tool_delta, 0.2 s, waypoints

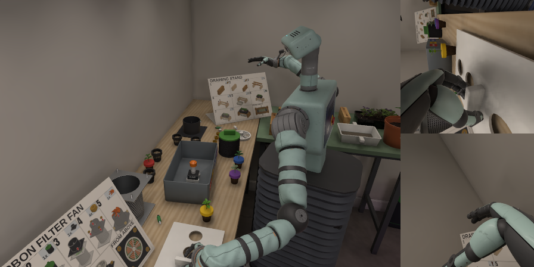R 317 440 1728, -92 15 -36, -37 -5 93, 81, tips 13 -10 103, 18 89 104, 3 90 105. L -49 797 632, -63 76 15, -24 0 -97, 31, tips 13 -17 105, 20 -61 106, 6 -61 105. Base. Camera 829, 0 47 88, 100 1 0

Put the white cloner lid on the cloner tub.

R500500500500500500500 L500500500500500500480t500492500i500508500m500507500 B500500500
